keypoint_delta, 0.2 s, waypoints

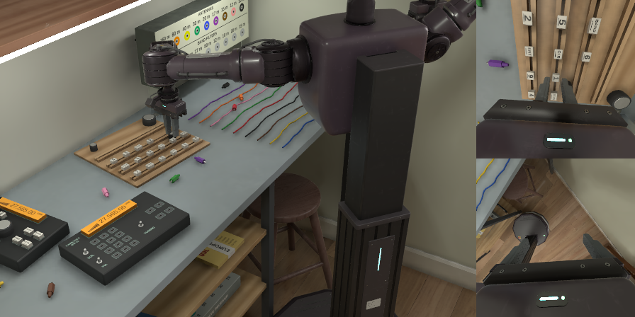R 586 709 1843, 0 100 0, 95 0 31, 110. L -247 978 1736, 0 100 0, -77 0 64, 23. Base. Camera 1038, -1 53 85, 100 3 0

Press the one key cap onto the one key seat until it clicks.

R500500500500500500501500500 L502501500496499500497500501 B500500500
